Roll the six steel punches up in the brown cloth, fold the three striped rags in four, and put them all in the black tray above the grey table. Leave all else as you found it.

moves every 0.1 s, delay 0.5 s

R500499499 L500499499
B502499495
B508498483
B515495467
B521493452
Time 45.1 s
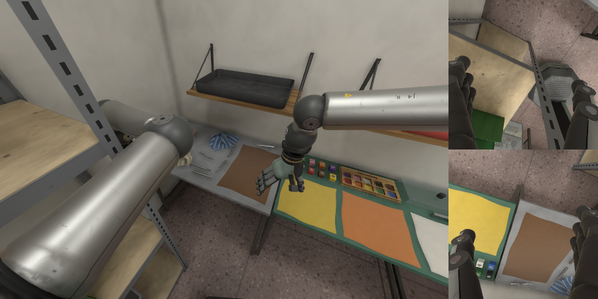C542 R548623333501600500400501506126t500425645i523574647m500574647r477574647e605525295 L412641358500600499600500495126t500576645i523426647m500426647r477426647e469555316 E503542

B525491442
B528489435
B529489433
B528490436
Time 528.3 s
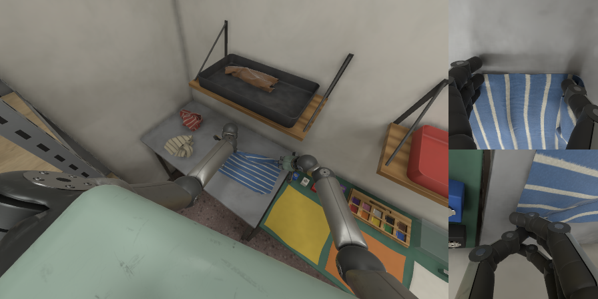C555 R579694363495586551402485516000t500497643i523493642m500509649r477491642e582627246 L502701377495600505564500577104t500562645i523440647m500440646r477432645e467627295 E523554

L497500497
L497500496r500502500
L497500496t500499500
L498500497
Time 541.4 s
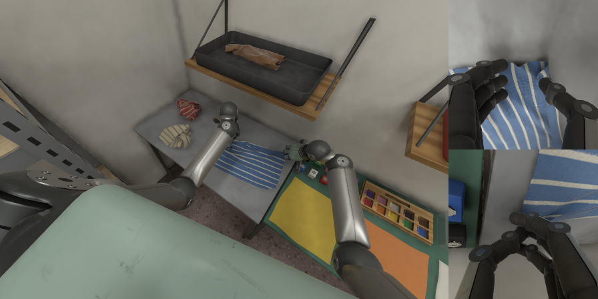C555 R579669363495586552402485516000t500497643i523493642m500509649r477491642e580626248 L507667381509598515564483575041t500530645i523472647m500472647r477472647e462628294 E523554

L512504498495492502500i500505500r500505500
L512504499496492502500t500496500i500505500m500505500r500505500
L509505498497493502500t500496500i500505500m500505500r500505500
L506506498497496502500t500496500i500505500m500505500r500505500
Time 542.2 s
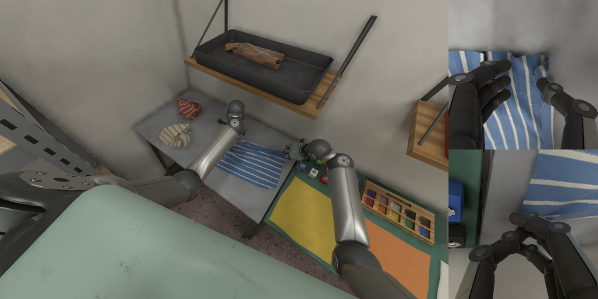C555 R579669363495586551402485516000t500497643i523493642m500509649r477491642e580626248 L513670380503600509554491584031t500526645i523477647m500477647r477477647e466624300 E523554

Lt500499500
Lt500495498i500503499m500503499r500503499
L500499499t500500501i500499500m500501500r500499500
Lt500499500i500499500m500499500r500499500
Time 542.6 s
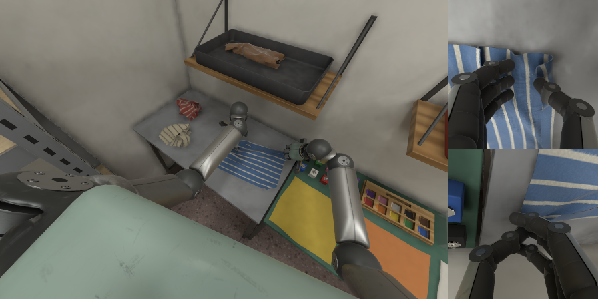C555 R579669363495586551402485516000t500497643i523493642m500509649r477491642e580626248 L514673380502600507553493585024t500523644i523481647m500481647r477481647e468624300 E523554

L499501499500499500500t500501501
L498503499
L498503498499499500500
L499503498
L499503499
L499503499
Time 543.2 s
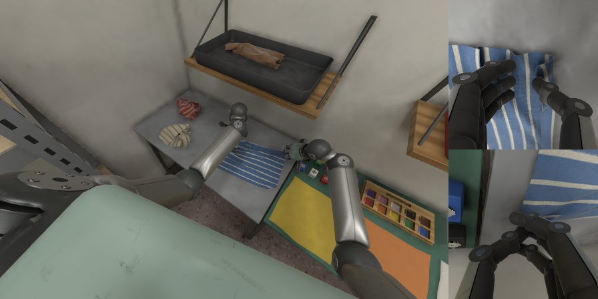C555 R579669363495586551402485516000t500497643i523493642m500509649r477491642e580626248 L514673380502600507552493585021t500521645i523481646m500482646r477481646e468624300 E523554

hold
hold
hold
L500500500t500502500i500497500m500498500r500497500
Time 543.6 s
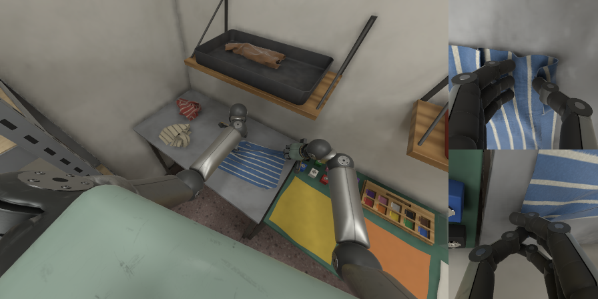C555 R579669363495586551402485516000t500497643i523493642m500509649r477491642e580626248 L513675379502600506551494586022t500521645i523481646m500481646r477481646e469624299 E523554

L501500502499499501500t500506500i500493500m500494500r500493500
L501500502t500509500i500488500m500490500r500488500
L501500502t500511500i500486500m500487500r500484500
L501500502t500512500i500485500m500484500r500481500
L501500502499500500500t500513500i500483500m500482500r500479500
L501500502t500513500i500482499m500480499r500479499
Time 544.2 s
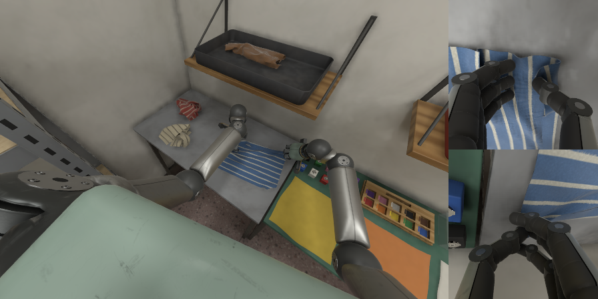C555 R579669363495586552402485516000t500497643i523493642m500509649r477491642e580626248 L513675380502600506551494586024t500522645i523480646m500480646r477480646e469623300 E523554

L501500502t500513500i500481499m500480498r500479498
L501500502500500501500t500513500i500481498m500480498r500481498
L501500501t500513500i500481498m500482498r500483498
L501499502t500513500i500484498m500492500r500494500
